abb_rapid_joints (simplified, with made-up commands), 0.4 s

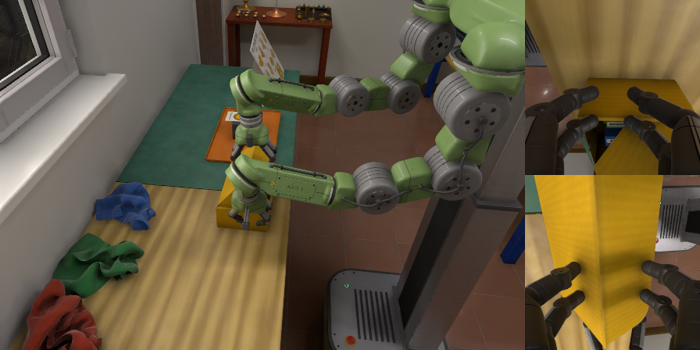R joints -25 19 64 26 64 -149 -92, 533 30 182, -8 0 -100, -100 1 8, 66, tips 19 -42 147, 18 40 146, -18 40 146, -18 -41 146. L joints 5 -5 63 44 71 -131 -133, 528 140 85, 0 -39 -92, 100 -2 0, 30, tips 18 23 146, 18 -23 146, -18 -24 146, -18 22 146. Torso joints 726. Base. Camera 423 941 877, 7 -78 -62, -99 -11 2
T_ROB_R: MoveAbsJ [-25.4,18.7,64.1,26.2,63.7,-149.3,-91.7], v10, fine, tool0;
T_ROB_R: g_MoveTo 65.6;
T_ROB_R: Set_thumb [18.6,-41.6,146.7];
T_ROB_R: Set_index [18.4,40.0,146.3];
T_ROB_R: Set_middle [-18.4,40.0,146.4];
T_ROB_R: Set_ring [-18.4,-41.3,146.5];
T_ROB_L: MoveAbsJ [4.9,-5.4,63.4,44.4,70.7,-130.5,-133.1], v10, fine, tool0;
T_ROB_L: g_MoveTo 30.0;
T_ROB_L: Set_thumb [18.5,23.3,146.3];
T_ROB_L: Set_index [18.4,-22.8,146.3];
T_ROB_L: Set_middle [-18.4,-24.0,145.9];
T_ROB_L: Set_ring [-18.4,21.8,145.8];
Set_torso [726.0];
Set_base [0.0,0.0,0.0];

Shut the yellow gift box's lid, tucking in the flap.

T_ROB_R: MoveAbsJ [-26.5,11.9,59.7,38.3,53.2,-139.6,-99.2], v150, fine, tool0;
T_ROB_R: g_MoveTo 39.3;
T_ROB_R: Set_thumb [18.6,-33.6,145.7];
T_ROB_R: Set_index [18.4,31.0,145.9];
T_ROB_R: Set_middle [-18.4,32.0,145.4];
T_ROB_R: Set_ring [-18.4,-31.3,145.5];
T_ROB_L: MoveAbsJ [4.3,-5.0,61.4,45.4,69.1,-129.2,-133.6], v20, fine, tool0;
T_ROB_L: Set_index [18.4,-22.9,146.3];
T_ROB_L: Set_middle [-18.4,-20.3,148.4];
T_ROB_L: Set_ring [-18.4,26.6,148.2];
Set_base [0.1,0.1,0.0];
